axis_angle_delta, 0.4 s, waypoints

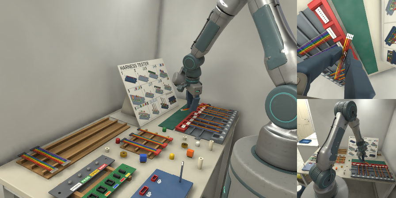R 408 -332 79, -1 -24 -97, 68 -72 17, 14. Base. Camera 165 756 466, 38 -87 -31, -90 -42 8

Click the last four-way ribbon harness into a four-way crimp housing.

position: -5.2 -13.7 -0.5; rotation: -0.09 0.07 -0.99 25.9; gripper: 0.8
base: 0.0 0.0 0.0
